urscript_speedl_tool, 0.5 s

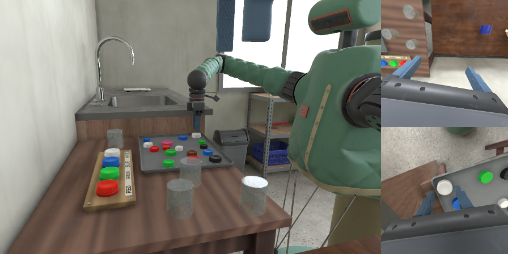R 29 256 1023, 0 100 0, 15 0 -99, 51. L 47 -33 257, 0 100 0, 6 0 -100, 110. Camera 301, 0 24 97, 100 -1 0

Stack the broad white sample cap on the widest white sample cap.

speedl(in_tool([0.002, -0.002, 0.019, 0.00, 0.00, 0.00]), a=5) # right
rq_move(138) # right
speedl(in_tool([-0.002, -0.001, 0.001, 0.00, 0.00, 0.00]), a=5) # left
rq_move(0) # left
